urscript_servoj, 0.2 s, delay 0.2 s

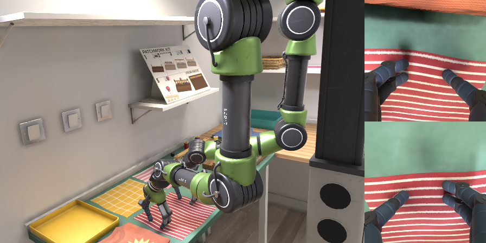R joints -25 -5 88 -21 -48 -146, 463 -76 20, 0 0 -100, -100 0 0, 50, tips 0 -34 146, 12 33 147, -12 33 147. L joints -20 -6 89 -18 -47 -152, 464 107 17, 0 1 -100, 100 0 0, 50, tips 0 34 146, 12 -33 146, -12 -33 147. Torso joints 735. Base. Camera -212 786 670, 59 -76 -28, -80 -60 -6
servoj([-0.4337, -0.0791, 1.5344, -0.3676, -0.8381, -2.5510]) # right
rq_move(154) # right
set_thumb([0.000, -0.034, 0.146]) # right
set_index([0.012, 0.033, 0.147]) # right
set_middle([-0.012, 0.033, 0.147]) # right
servoj([-0.3524, -0.1033, 1.5524, -0.3157, -0.8119, -2.6485]) # left
rq_move(154) # left
set_thumb([0.000, 0.034, 0.146]) # left
set_index([0.012, -0.033, 0.146]) # left
set_middle([-0.012, -0.033, 0.147]) # left
set_torso([0.735])
set_base([0.000, 0.000, 0.0000])

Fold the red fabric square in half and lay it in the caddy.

servoj([-0.4317, -0.0739, 1.5250, -0.3667, -0.8346, -2.5519]) # right
servoj([-0.3516, -0.1008, 1.5399, -0.3173, -0.8043, -2.6454]) # left
set_thumb([0.000, 0.035, 0.146]) # left
set_base([0.000, 0.000, 0.0001])
